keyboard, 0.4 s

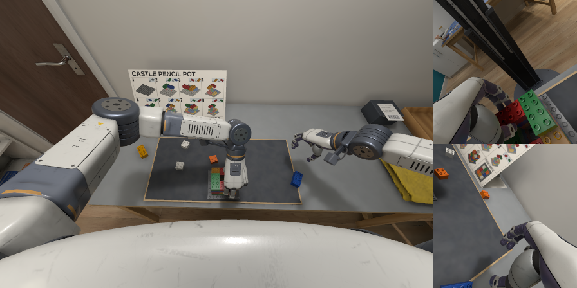R 329 554 315, 0 100 0, -51 0 86, 55, tips 14 12 125, 24 81 126, 6 82 125, -10 40 66, -22 39 59. L 46 606 199, -1 100 -1, 1 1 100, 25, tips 16 -26 124, 25 -65 125, 6 -65 124, -10 -43 56, -22 -42 51. Base. Head -1 58. Camera 697, 0 85 53, 100 0 0

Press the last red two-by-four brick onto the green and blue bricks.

L> d1 r14 s1 z2 thumb -4 44 18 index 4 -23 7 middle 1 -22 8
